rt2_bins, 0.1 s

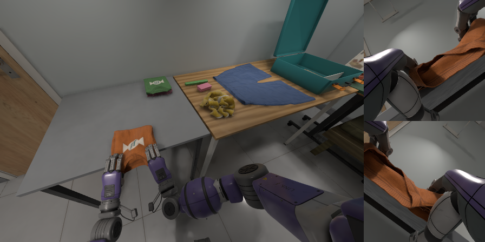R 464 66 767, 91 18 -38, 35 18 92, 63, tips 15 8 124, 21 85 125, 4 86 125, -13 85 121. L 450 200 764, 93 1 -38, -38 10 -92, 63, tips 15 -9 125, 21 -86 125, 4 -87 125, -12 -85 122. Base. Head -11 47. Camera 174 -16 1283, 67 -14 -73, -20 -98 0

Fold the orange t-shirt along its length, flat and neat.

0 128 128 128 129 124 128 100 128 132 129 128 125 128 128 125 128 128 125 128 129 128 128 129 124 128 116 127 137 129 128 125 128 128 128 128 128 129 128 128 128 128 128 128
